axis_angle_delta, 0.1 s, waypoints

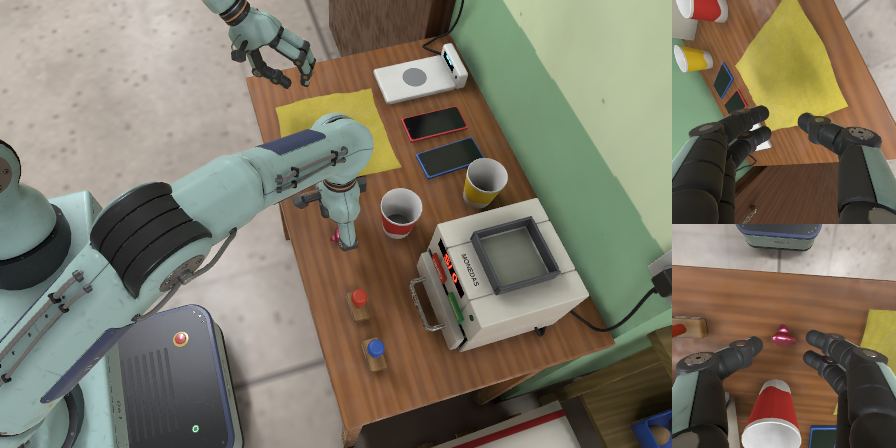R 645 60 919, 0 0 -100, 0 100 0, 55, tips 0 -40 176, 15 38 178, -15 38 178. L 645 401 990, 50 -29 -82, -71 41 -57, 36, tips 0 30 177, 15 -29 178, -15 -29 178. Camera 497 -402 1878, 13 43 -89, 96 -28 1

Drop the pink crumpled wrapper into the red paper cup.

right position: 0.0 -0.2 -1.4; gripper: 5.5; thumb: 0.0 0.0 0.0; index: 0.0 0.0 0.0; middle: 0.0 0.0 0.0
left position: -0.1 0.0 0.0; rotation: -0.71 0.16 0.69 0.4; gripper: 3.6; thumb: 0.0 0.0 0.0; index: 0.0 0.0 0.0; middle: 0.0 0.0 0.0
